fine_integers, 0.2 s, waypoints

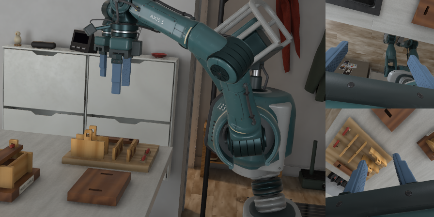R 509 -127 1270, 0 0 -100, 53 85 0, 48. L 378 335 1312, 0 0 -100, 0 -100 0, 110. Base. Camera 124 1651 1545, 11 -97 -21, -99 -12 7
50898,-12719,126991,8692,30185,31,4776,37760,33523,131250,31408,20,28,11000,0,0,0

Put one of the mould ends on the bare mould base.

53688,-15912,123462,12661,28754,32,4776,37750,33508,131279,31412,14,22,11000,-13,-17,-1
